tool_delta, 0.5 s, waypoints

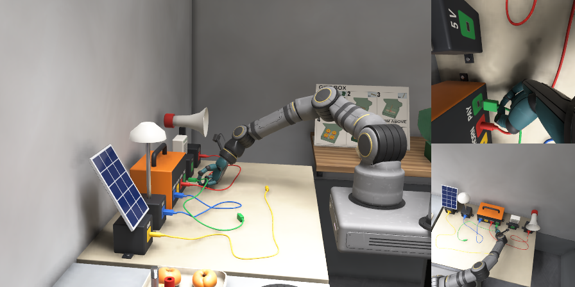R -52 541 1612, -85 20 -49, 12 97 19, 0, tips 14 33 91, 15 47 93, 6 38 53. Base. Camera 579, 0 25 97, 100 -1 0

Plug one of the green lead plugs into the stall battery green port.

R506498507500500500501t503512493i503488492m500500500 B500500500
